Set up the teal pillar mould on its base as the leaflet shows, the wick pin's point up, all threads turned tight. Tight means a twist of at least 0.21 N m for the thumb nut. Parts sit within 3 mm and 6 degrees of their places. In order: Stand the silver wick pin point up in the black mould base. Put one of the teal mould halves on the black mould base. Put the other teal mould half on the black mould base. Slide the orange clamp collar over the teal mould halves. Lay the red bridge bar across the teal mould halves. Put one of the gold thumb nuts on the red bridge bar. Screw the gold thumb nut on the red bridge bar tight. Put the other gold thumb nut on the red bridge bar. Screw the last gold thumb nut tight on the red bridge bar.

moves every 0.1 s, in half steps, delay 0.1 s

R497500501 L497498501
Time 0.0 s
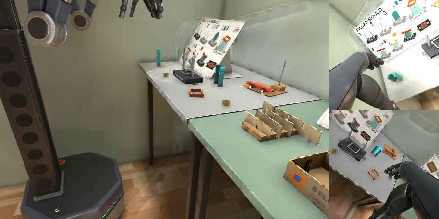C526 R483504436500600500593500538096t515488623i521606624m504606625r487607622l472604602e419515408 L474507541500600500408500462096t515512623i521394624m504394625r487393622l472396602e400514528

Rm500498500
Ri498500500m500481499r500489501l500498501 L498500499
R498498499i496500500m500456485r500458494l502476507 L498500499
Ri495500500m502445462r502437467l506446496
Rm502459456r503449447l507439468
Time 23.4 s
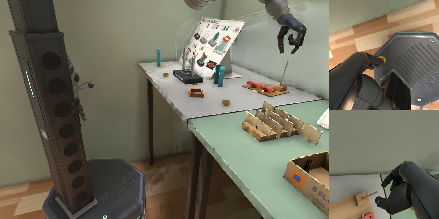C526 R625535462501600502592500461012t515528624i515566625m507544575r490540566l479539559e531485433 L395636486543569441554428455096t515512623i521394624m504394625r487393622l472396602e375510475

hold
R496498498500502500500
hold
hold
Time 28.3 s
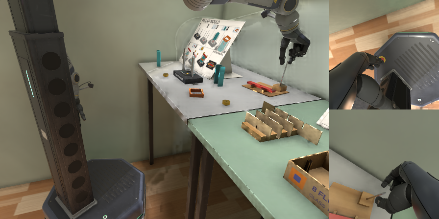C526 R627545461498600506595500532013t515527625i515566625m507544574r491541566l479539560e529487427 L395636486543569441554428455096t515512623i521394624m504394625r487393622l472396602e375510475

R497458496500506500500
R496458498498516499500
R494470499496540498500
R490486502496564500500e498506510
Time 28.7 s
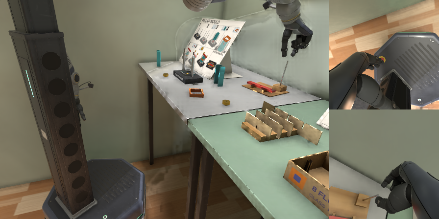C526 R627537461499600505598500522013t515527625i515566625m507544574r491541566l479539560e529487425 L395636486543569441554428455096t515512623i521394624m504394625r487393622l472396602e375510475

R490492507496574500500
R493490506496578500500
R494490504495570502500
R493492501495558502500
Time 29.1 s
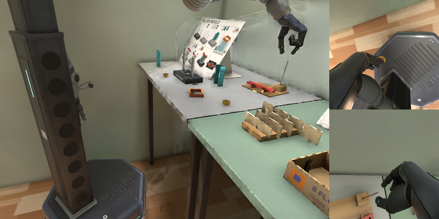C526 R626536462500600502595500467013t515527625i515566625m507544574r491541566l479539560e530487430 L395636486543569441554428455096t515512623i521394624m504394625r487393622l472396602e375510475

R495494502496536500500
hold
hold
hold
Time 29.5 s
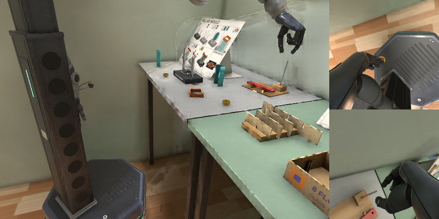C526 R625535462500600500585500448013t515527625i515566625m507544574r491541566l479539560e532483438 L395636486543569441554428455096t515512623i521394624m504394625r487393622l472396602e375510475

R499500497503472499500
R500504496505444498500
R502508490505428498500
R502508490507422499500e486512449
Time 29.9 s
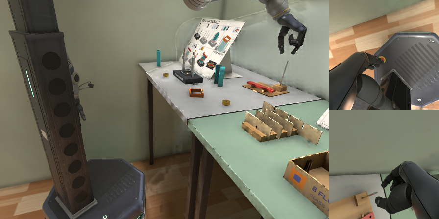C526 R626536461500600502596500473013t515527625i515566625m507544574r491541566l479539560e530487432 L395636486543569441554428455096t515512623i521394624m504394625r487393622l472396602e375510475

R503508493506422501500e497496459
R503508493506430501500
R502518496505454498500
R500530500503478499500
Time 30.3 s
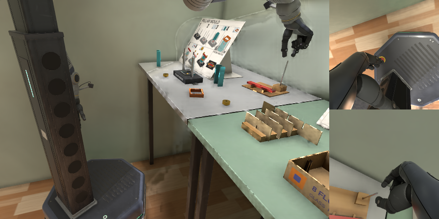C526 R627539460498600506596501526013t515527625i515566625m507544574r491541566l479539560e529487424 L395636486543569441554428455096t515512623i521394624m504394625r487393622l472396602e375510475

R496536503
R496530503
R496518500
hold
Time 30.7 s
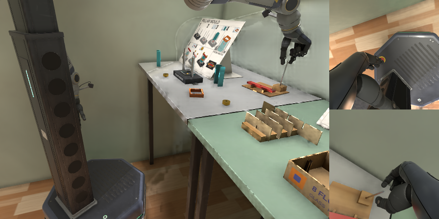C526 R627546460497600506595501532013t515527625i515566625m507544574r491541566l479539560e530486426 L395636486543569441554428455096t515512623i521394624m504394625r487393622l472396602e375510475

hold
hold
R496498500
R494496499t500505500i500496500
R494496499t500506500i500495500
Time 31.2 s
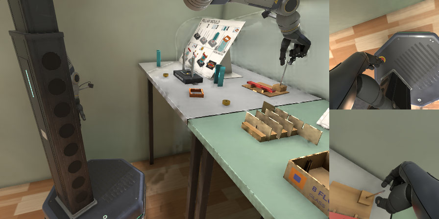C526 R627546460497600506595501532012t515528625i515566625m507544574r491541566l479539560e529487426 L395636486543569441554428455096t515512623i521394624m504394625r487393622l472396602e375510475

Rt500506500
Rt500505500i501495500
Rt500505500i501495500
Rt500505500i501495500
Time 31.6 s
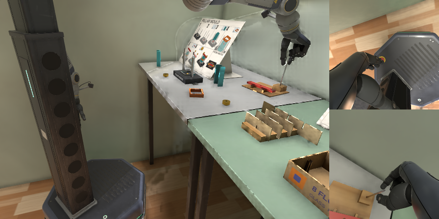C526 R626546460497600506595501532002t515535625i516560625m507544574r491541566l479539560e529487426 L395636486543569441554428455096t515512623i521394624m504394625r487393622l472396602e375510475

Rt500505500i500495500
Rt500505500i500495500
Rt500505500i500495500
Rt500504499i500497499
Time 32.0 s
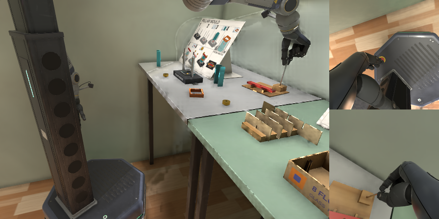C526 R626546460497600506595501532000t515539625i516555626m507544574r491541566l479539560e529487426 L395636486543569441554428455096t515512623i521394624m504394625r487393622l472396602e375510475

Rt500504498i500497498m500500498r500500498l500500498
Ri501497498m500500497r499500497
Rt500504499i500499499l500500498
Rt500503500m500500499r500500499
Rt500499500i499504501m500500501
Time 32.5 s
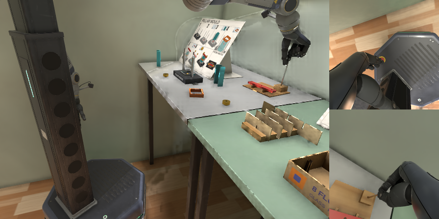C526 R626546460497600506595501532000t515540625i517550625m507544571r490541564l479539558e529487426 L395636486543569441554428455096t515512623i521394624m504394625r487393622l472396602e375510475

Rt501493500i499511501m500500502r500500502l500500501
Rt501489499i498517501m500500503l500500502
Rt501489499i499513499
hold
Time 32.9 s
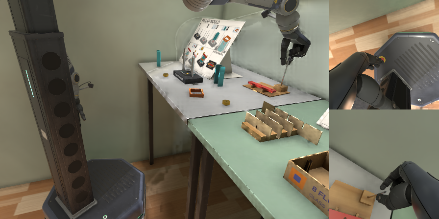C526 R626546460497600506595501532006t515532625i515562626m507544574r490540565l479539559e529487426 L395636486543569441554428455096t515512623i521394624m504394625r487393622l472396602e375510475

Rt500497500
hold
hold
hold
R501502494
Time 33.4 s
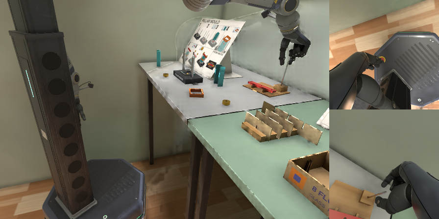C526 R626546460497600506595501532013t515527624i515566625m507544575r490541566l478539559e529487426 L395636486543569441554428455096t515512623i521394624m504394625r487393622l472396602e375510475

R503506488
hold
hold
hold
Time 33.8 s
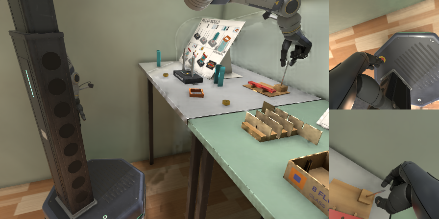C526 R627547459497600506595501532013t515527624i515566625m507544575r490541566l478539559e530487426 L395636486543569441554428455096t515512623i521394624m504394625r487393622l472396602e375510475

R498498499t500506500i500496500
hold
Ri500496500
Rt499505500i500496500
Ri500496500
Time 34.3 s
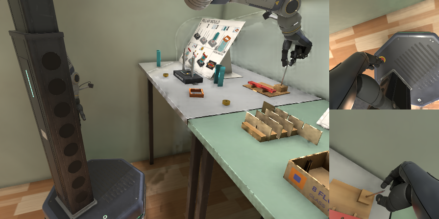C526 R627547459497600506595501532006t516533624i515563625m507544575r490541566l478539559e530486426 L395636486543569441554428455096t515512623i521394624m504394625r487393622l472396602e375510475

Rt500504500i501496500
Rt500505500i500495500
Rt500505500i500496500
Rt500505500i500495500
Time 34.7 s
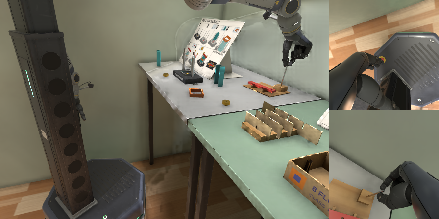C526 R627547459497600506595501532000t515537625i516558625m507544575r490541566l478539559e530486426 L395636486543569441554428455096t515512623i521394624m504394625r487393622l472396602e375510475

Rt500502499i500498499
Rt501502499i501497499m500500498r500500499l500500499
Rm500500497r500500498l500500498
Rt500504499i500496499
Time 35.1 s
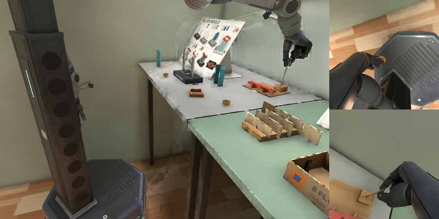C526 R627547459497600506595501532000t515539625i516556626m507544574r490541566l478539559e530486426 L395636486543569441554428455096t515512623i521394624m504394625r487393622l472396602e375510475

Rm500500498r500500498l501500498
hold
hold
R496480498
R496464498
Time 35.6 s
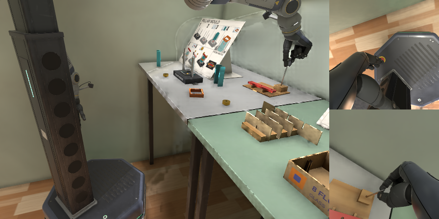C526 R627547459497600506595501532000t515539625i516556626m507544571r490540563l479539557e530486426 L395636486543569441554428455096t515512623i521394624m504394625r487393622l472396602e375510475

R496458500501498498500
R488458503500494500500
R463464514500486500500
R436470528500474500500
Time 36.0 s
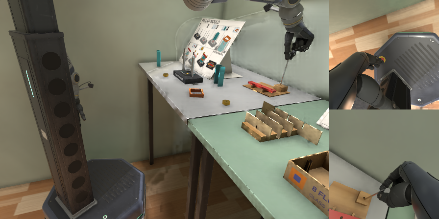C526 R626539459498600506594500534000t515539625i516556626m507544571r490540563l479539557e529487423 L395636486543569441554428455096t515512623i521394624m504394625r487393622l472396602e375510475

R414472537500466500500
R405468542499462497500e458536476
R403468543498460499500e462530478
R402468545500458500500e467524487
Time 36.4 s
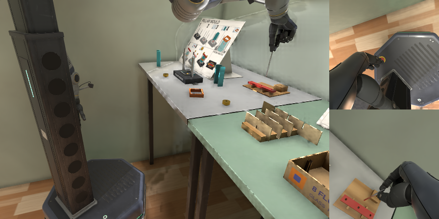C526 R610533466498600505584499554000t514539625i516556626m507544571r490540563l479539557e520496418 L395636486543569441554428455096t515512623i521394624m504394625r487393622l472396602e375510475

R402468545500458500500e470522493
R403468543500458500500e474518494
R402468545500458500500e478516496
R402468545500460500500t502504499m500500499
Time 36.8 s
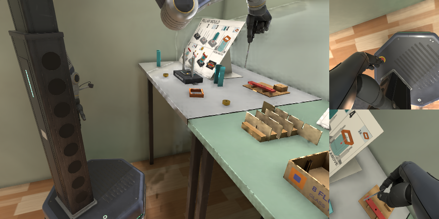C526 R589526475498600504563498578000t514539625i516556626m507544571r490540563l479539557e512501416 L395636486543569441554428455096t515512623i521394624m504394625r487393622l472396602e375510475

R403468543500460500500
R403468543500458500500
R402468545500458500500
R402468545500460500500e498502504
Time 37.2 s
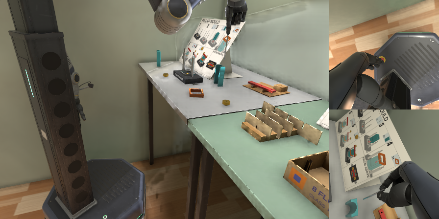C526 R568519485498600503537498593000t515539625i516556626m507544570r490540563l479539557e508504416 L395636486543569441554428455096t515512623i521394624m504394625r487393622l472396602e375510475

R402470545502458501500e502500505
R403478543503456499500e502502510
R405504542501454498500
R413532539500454500500
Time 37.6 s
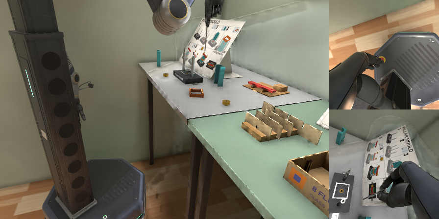C526 R547513495499600503506497600000t515539625i516556626m507544570r490540563l479539557e508505418 L395636486543569441554428455096t515512623i521394624m504394625r487393622l472396602e375510475

R436564528502458501500
R462586515503466499500
R484582506503478499500
R494562499500486500500
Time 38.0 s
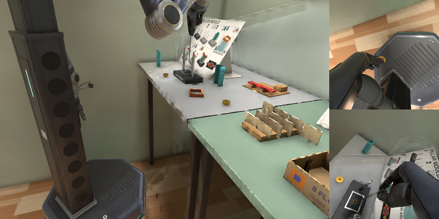C526 R533526501499600503474496597000t516539625i516556626m507544570r490540563l479539557e501509421 L395636486543569441554428455096t515512623i521394624m504394625r487393622l472396602e375510475

R499534497
hold
hold
hold
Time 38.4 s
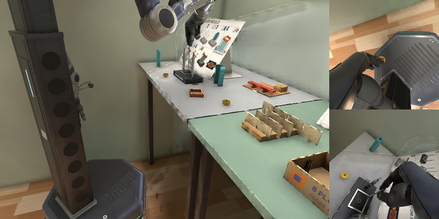C526 R532535501499600503468496595000t516539625i516556626m507544570r490540563l479539557e498510421 L395636486543569441554428455096t515512623i521394624m504394625r487393622l472396602e375510475

R496504498502500501500
R495512496
R495514496
R497512496501500498500
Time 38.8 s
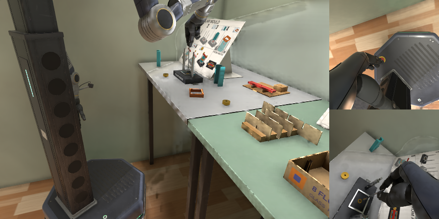C526 R532536501498600504468495595000t516539625i516556626m507544570r490540563l479539557e497511421 L395636486543569441554428455096t515512623i521394624m504394625r487393622l472396602e375510475

R499510497e496500494
R498510499t500503499
R498510499
R498508499
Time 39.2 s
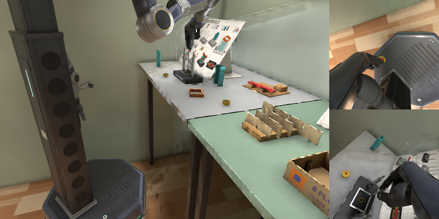C526 R532539500499600504468495595000t515539625i516556626m507544570r490540563l479539557e496511420 L395636486543569441554428455096t515512623i521394624m504394625r487393622l472396602e375510475

R498504499
hold
hold
hold
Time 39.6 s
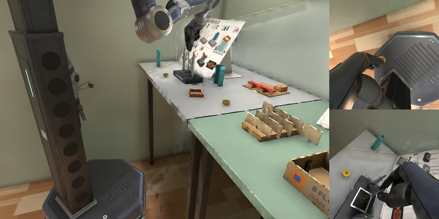C526 R532540500499600505468495595000t515539625i516556626m507544570r490540563l479539557e495512420 L395636486543569441554428455096t515512623i521394624m504394625r487393622l472396602e375510475

hold
hold
hold
R497498496
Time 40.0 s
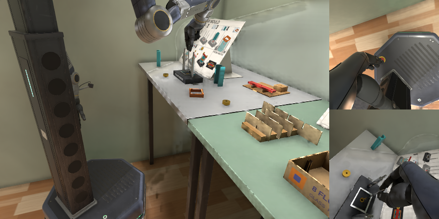C526 R532540500499600504468495595000t515539625i516556626m507544570r490540563l479539557e495512420 L395636486543569441554428455096t515512623i521394624m504394625r487393622l472396602e375510475

hold
hold
R496500498
hold
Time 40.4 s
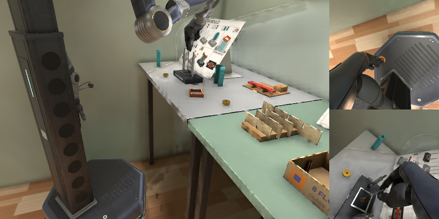C526 R532540500499600504468495595000t515539625i516556626m507544570r490540563l479539557e495512420 L395636486543569441554428455096t515512623i521394624m504394625r487393622l472396602e375510475

hold
hold
R496498498
R496500498
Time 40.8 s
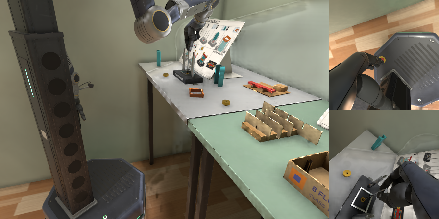C526 R532541500499600504468495595000t515539625i516556626m507544570r490540563l479539557e494512420 L395636486543569441554428455096t515512623i521394624m504394625r487393622l472396602e375510475

R496502498
R496502498
R498504499
R498504499
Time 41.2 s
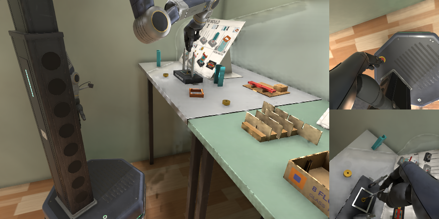C526 R531541500499600504468495595000t515539625i516556626m507544570r490540563l479539557e494512420 L395636486543569441554428455096t515512623i521394624m504394625r487393622l472396602e375510475

R498504499
R498504499
hold
hold
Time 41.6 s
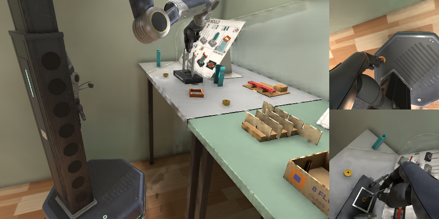C526 R531542500499600505468495595000t515539625i516556626m507544570r490540563l479539557e493512420 L395636486543569441554428455096t515512623i521394624m504394625r487393622l472396602e375510475

hold
R500500500
R501504503
R503506504
R501506503
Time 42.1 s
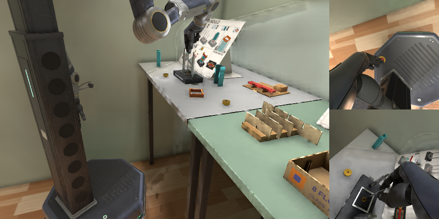C526 R532543500499600504468495595000t515539625i516556626m507544570r490540563l479539557e493512421 L395636486543569441554428455096t515512623i521394624m504394625r487393622l472396602e375510475

R500510500
R498514499
R498510499
R498506499
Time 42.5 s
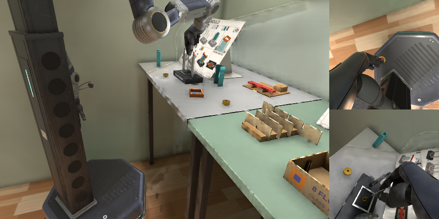C526 R532546501499600504468495595000t515539625i516556626m507544570r490540563l479539557e493512421 L395636486543569441554428455096t515512623i521394624m504394625r487393622l472396602e375510475

R498506499
R498504499
R498502499
hold
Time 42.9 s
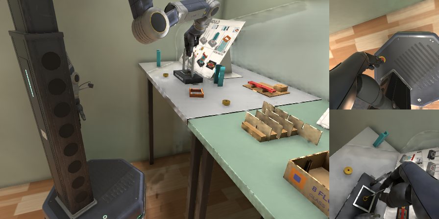C526 R532547501499600505468495595000t515539625i516556626m507544570r490540563l479539557e492513421 L395636486543569441554428455096t515512623i521394624m504394625r487393622l472396602e375510475

hold
Rt500503499i500497499
Rt500501500i500499500
Rt500499500i500501500
Rt500498500i500502500
Rt500496500i499503500
Rt500495500i499505500
Rt500491500i499508500m500500502r500500501l500500501
